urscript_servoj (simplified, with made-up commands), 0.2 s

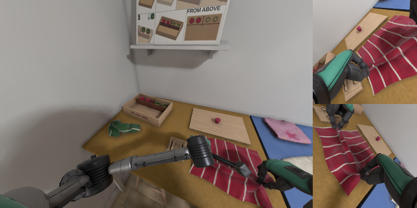R joints -23 48 23 137 54 -65 1, 386 -293 38, 3 2 -100, 93 36 3, 0, tips 14 37 125, 23 48 125, 7 50 126, -10 40 62, -21 39 56. L joints 49 13 -65 113 12 -93 54, 431 -84 38, 1 0 -100, -96 29 -1, 0, tips 15 -36 125, 20 -50 125, 7 -48 126, -10 -40 63, -21 -39 57. Torso joints 207. Base. Head 14 26. Camera 165 22 491, 78 22 -58, 24 -97 -4
right: servoj([-0.4003, 0.8337, 0.4032, 2.3837, 0.9461, -1.1319, 0.0127])
right: rq_move(255)
right: set_thumb([0.014, 0.037, 0.125])
right: set_index([0.023, 0.048, 0.125])
right: set_middle([0.007, 0.050, 0.126])
right: set_ring([-0.010, 0.040, 0.062])
right: set_little([-0.021, 0.039, 0.056])
left: servoj([0.8529, 0.2244, -1.1386, 1.9662, 0.2049, -1.6188, 0.9429])
left: rq_move(255)
left: set_thumb([0.015, -0.036, 0.125])
left: set_index([0.020, -0.050, 0.125])
left: set_middle([0.007, -0.048, 0.126])
left: set_ring([-0.010, -0.040, 0.063])
left: set_little([-0.021, -0.039, 0.057])
set_torso([0.207])
set_base([0.000, 0.000, 0.0000])
set_head([0.2452, 0.4581])

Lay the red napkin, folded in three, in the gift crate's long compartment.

right: servoj([-0.3969, 0.8380, 0.4112, 2.3857, 0.9560, -1.1412, 0.0144])
right: set_thumb([0.018, 0.068, 0.112])
right: set_index([0.019, 0.035, 0.119])
right: set_middle([0.005, 0.036, 0.118])
right: set_ring([-0.010, 0.040, 0.059])
right: set_little([-0.021, 0.039, 0.054])
left: servoj([0.8574, 0.2205, -1.1338, 1.9677, 0.2095, -1.6282, 0.9395])
left: set_thumb([0.018, -0.065, 0.113])
left: set_index([0.019, -0.036, 0.119])
left: set_middle([0.004, -0.035, 0.118])
left: set_ring([-0.010, -0.040, 0.061])
left: set_little([-0.020, -0.039, 0.055])
set_base([0.000, 0.000, 0.0001])
